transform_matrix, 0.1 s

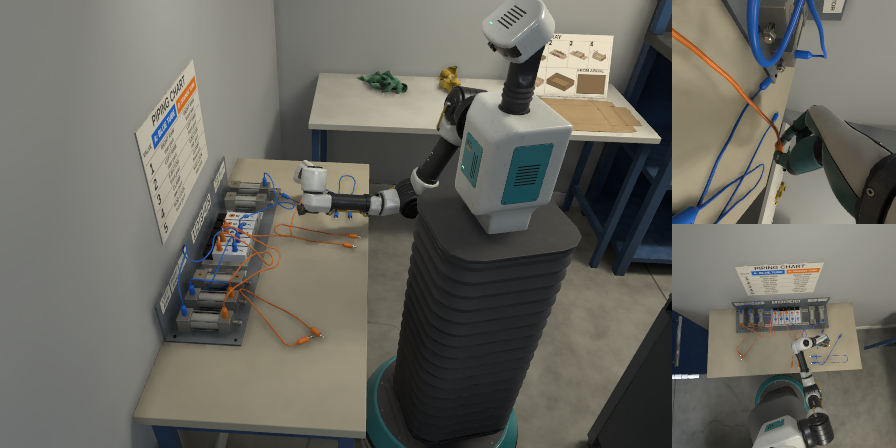R 369 -450 927, -58 -54 -60, 69 -73 0, 2, tips 15 34 124, 16 58 126, 6 45 63, -10 42 56, -22 42 51. Base. Camera 607 956 1864, -17 -77 -61, -98 20 2
matrix: 0.438 0.685 -0.582 0.369 0.416 -0.728 -0.544 -0.450 -0.797 -0.004 -0.605 0.927; gripper: 0.002; thumb: 0.015 0.034 0.124; index: 0.016 0.058 0.126; middle: 0.006 0.045 0.063; ring: -0.010 0.042 0.056; little: -0.022 0.042 0.051
base: 0.000 0.000 0.000

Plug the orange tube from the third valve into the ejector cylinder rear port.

matrix: 0.437 0.683 -0.585 0.368 0.415 -0.730 -0.543 -0.435 -0.798 -0.006 -0.603 0.978; gripper: 0.000; thumb: 0.017 0.047 0.120; index: 0.018 0.047 0.122; ring: -0.010 0.043 0.056; little: -0.022 0.042 0.050
